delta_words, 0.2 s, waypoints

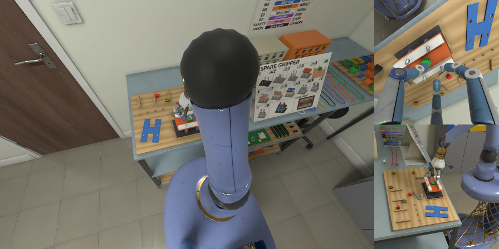R -6 588 448, -15 98 16, -69 -22 69, 37, tips 0 -26 147, 23 13 147, -23 13 147. Base. Head -15 57. Camera 728, 0 84 54, 100 0 0

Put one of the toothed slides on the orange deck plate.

R left 19 away 19 tipnear 2 ccw 19 tipright 3 close 1i501500500m499500500 B500500500
